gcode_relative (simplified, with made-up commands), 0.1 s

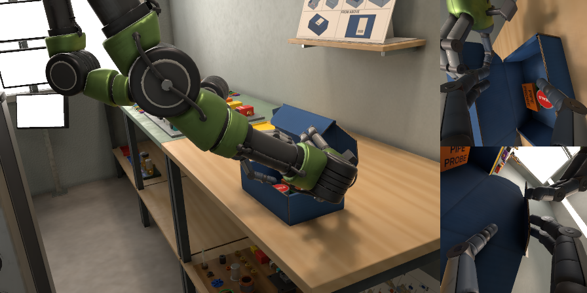R 599 -46 972, 24 96 16, -68 5 73, 52, tips 0 -36 146, 12 33 147, -12 32 147. L 513 -14 926, 76 -36 -53, -48 23 -85, 79, tips 0 48 145, 12 -48 147, -12 -48 147. Base. Camera 130 -853 1301, 26 91 -33, 95 -30 -9

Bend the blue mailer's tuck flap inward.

T1 G91 G1 X0.0 Y0.0 Z0.0 A0.0 B0.0 C0.0 S44.8
T1 M100 (thumb) 0.0 4.9 -1.1
T1 M100 (index) 0.0 1.0 0.0
T1 M100 (middle) 0.0 -2.9 -0.5
T2 G91 G1 X0.0 Y0.0 Z0.0 A0.0 B0.0 C0.0 S87.3
